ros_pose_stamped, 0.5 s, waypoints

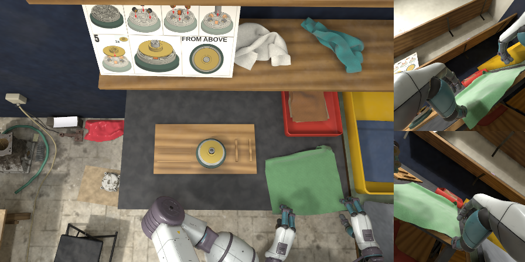R 553 -206 38, 50 11 -86, 84 18 51, 50, tips 21 23 153, 30 93 155, 6 93 155. L 481 39 59, 71 -5 -71, -70 4 -71, 49, tips 21 -23 153, 30 -93 154, 6 -93 154. Base. Camera 458 383 1209, 25 5 -97, 19 -98 0
right_pose: {position: {x: 0.5533, y: -0.2062, z: 0.0379}, orientation: {x: 0.604, y: 0.751, z: 0.209, w: 0.166}}
right_gripper: {position: 0.0496}
right_thumb: {thumb_x: 0.0214, thumb_y: 0.0230, thumb_z: 0.1532}
right_index: {index_x: 0.0298, index_y: 0.0928, index_z: 0.1547}
right_middle: {middle_x: 0.0057, middle_y: 0.0932, middle_z: 0.1546}
left_pose: {position: {x: 0.4806, y: 0.0393, z: 0.0586}, orientation: {x: -0.632, y: 0.673, z: -0.280, w: 0.262}}
left_gripper: {position: 0.0491}
left_thumb: {thumb_x: 0.0209, thumb_y: -0.0233, thumb_z: 0.1530}
left_index: {index_x: 0.0298, index_y: -0.0928, index_z: 0.1544}
left_middle: {middle_x: 0.0057, middle_y: -0.0930, middle_z: 0.1543}
base: {forward: 0.0000, left: 0.0000, turn_left: 0.000}

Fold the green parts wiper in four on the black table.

right_pose: {position: {x: 0.5517, y: -0.2054, z: 0.0215}, orientation: {x: 0.603, y: 0.751, z: 0.209, w: 0.166}}
right_thumb: {thumb_x: 0.0215, thumb_y: 0.0228, thumb_z: 0.1532}
right_index: {index_x: 0.0298, index_y: 0.0930, index_z: 0.1550}
right_middle: {middle_x: 0.0058, middle_y: 0.0928, middle_z: 0.1545}
left_pose: {position: {x: 0.4824, y: 0.0377, z: 0.0287}, orientation: {x: -0.632, y: 0.673, z: -0.280, w: 0.262}}
left_gripper: {position: 0.0489}
left_thumb: {thumb_x: 0.0210, thumb_y: -0.0234, thumb_z: 0.1530}
left_middle: {middle_x: 0.0058, middle_y: -0.0926, middle_z: 0.1542}
base: {forward: 0.0001, left: 0.0000, turn_left: 0.000}
